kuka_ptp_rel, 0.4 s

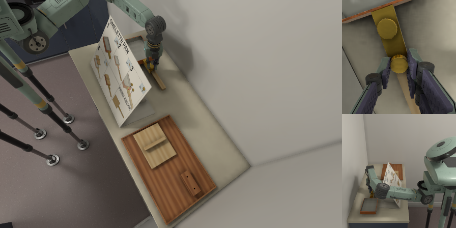R joints -17 109 92 95 72 87 -144, 677 -280 61, 0 0 -100, 92 -38 0, 23. Torso joints 602. Base. Camera 262 -801 824, 38 26 -89, 79 -59 17

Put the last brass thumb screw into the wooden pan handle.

PTP_REL {A1 0.00, A2 -0.15, A3 0.19, A4 0.15, A5 0.17, A6 -0.22, A7 -0.10}
GRIP(18.5)
